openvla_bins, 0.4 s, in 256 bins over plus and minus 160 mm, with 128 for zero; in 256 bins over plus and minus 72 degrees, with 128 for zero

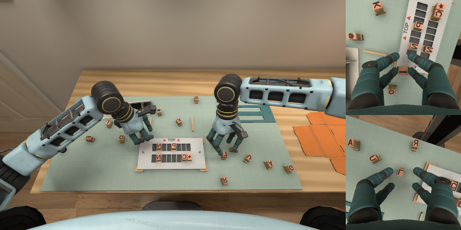R 183 109 571, 13 82 56, -95 27 -18, 38, tips 19 -27 131, 19 27 131, -19 27 131, -19 -28 131. L -99 69 592, 31 52 80, 20 78 -59, 15, tips 19 16 131, 19 -15 131, -19 -18 132, -19 17 132. Base. Head 0 57. Camera 1429, 0 -54 -84

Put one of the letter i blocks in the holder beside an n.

159 131 131 128 145 154 89 128 128 128 128 128 128 128 128 128 128 128 128 176 141 127 125 131 141 35 128 128 128 128 128 128 128 129 127 128 127 127 128 128 128 128 128
